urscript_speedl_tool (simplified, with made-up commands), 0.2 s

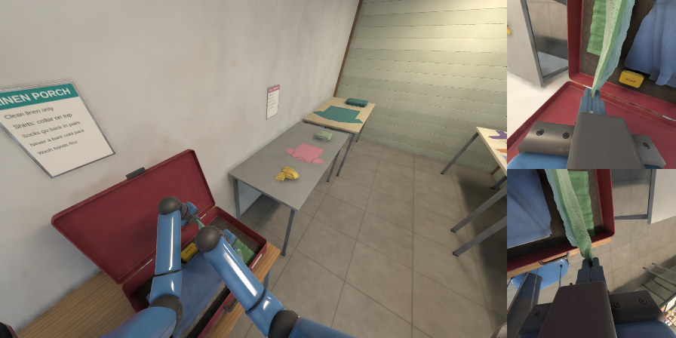R -85 692 352, 25 91 32, 56 -41 72, 6. L -279 697 499, 15 90 40, -60 40 -69, 4. Base. Head 0 38. Camera 1019, 0 62 79, 100 0 0

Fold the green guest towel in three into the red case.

right: speedl(in_tool([0.000, 0.000, 0.000, 0.00, 0.00, 0.00]), a=5)
right: rq_move(238)
left: speedl(in_tool([0.000, 0.000, 0.000, 0.00, 0.00, 0.00]), a=5)
left: rq_move(250)
set_base([0.000, 0.000, 0.00])
set_head([0.00, 0.00])
